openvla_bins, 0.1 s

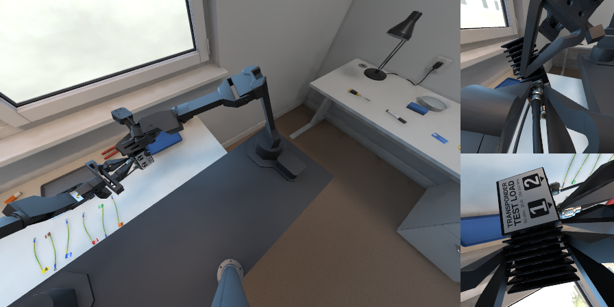R -378 -22 612, -63 29 72, -49 57 -66, 60. L -393 32 596, 51 -56 65, 78 62 -7, 18. Camera 752, 0 -53 -85

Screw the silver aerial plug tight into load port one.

128 128 128 128 128 128 191 128 128 128 136 118 139 31
